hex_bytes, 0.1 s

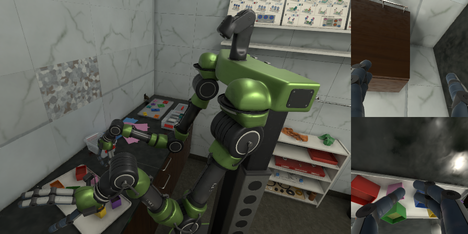R -367 764 835, -2 95 -32, 96 -7 -28, 14, tips 0 -16 146, 12 15 146, -12 15 146. L -317 467 308, -93 14 -33, 10 98 14, 126, tips 0 75 145, 12 -74 147, -12 -74 147. Base. Camera 866, 3 46 89, 100 -6 0

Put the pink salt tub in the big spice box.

77A7C38807E87EA7A9E318008008008008008008008008007FC801803800800800000800800800800800800800800800800800800
